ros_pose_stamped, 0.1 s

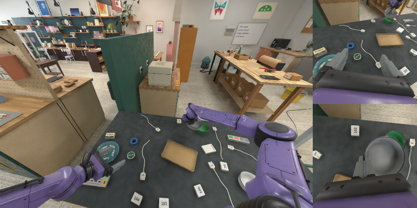R 590 -455 149, 34 -23 -91, -28 -95 13, 4. L 453 74 229, 49 -69 -53, -84 -53 -9, 94. Base. Camera 134 -30 753, 76 -27 -59, -34 -94 0
right_pose: {position: {x: 0.5898, y: -0.4554, z: 0.1492}, orientation: {x: 0.969, y: -0.126, z: 0.190, w: 0.093}}
right_gripper: {position: 0.0045}
left_pose: {position: {x: 0.4532, y: 0.0739, z: 0.2295}, orientation: {x: 0.754, y: -0.441, z: 0.443, w: 0.200}}
left_gripper: {position: 0.0940}
base: {forward: 0.0000, left: 0.0000, turn_left: 0.000}

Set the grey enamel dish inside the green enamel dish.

right_pose: {position: {x: 0.5900, y: -0.4547, z: 0.1501}, orientation: {x: 0.969, y: -0.125, z: 0.190, w: 0.095}}
right_gripper: {position: 0.0000}
left_pose: {position: {x: 0.4527, y: 0.0751, z: 0.2304}, orientation: {x: 0.754, y: -0.441, z: 0.444, w: 0.200}}
base: {forward: 0.0000, left: 0.0000, turn_left: -0.064}
